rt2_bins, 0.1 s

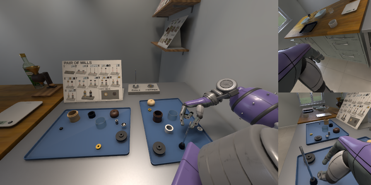R 167 -439 1000, -10 63 -77, 98 20 4, 9, tips 15 30 124, 15 65 126, 7 44 75, -10 40 66. L 328 498 1136, 0 0 -100, -100 0 0, 96, tips 15 12 123, 21 -106 124, 4 -106 125, -13 -107 122. Base. Head -52 31. Camera 140 -70 1343, 53 -67 -51, -78 -62 0

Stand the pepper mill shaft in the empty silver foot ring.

0 127 130 126 128 128 128 230 128 128 128 128 128 128 128 128 128 128 128 128 128 128 128 128 128 128 0 128 128 128 128 128 128 128 128 128 128 128 128 128 128 128 128 128
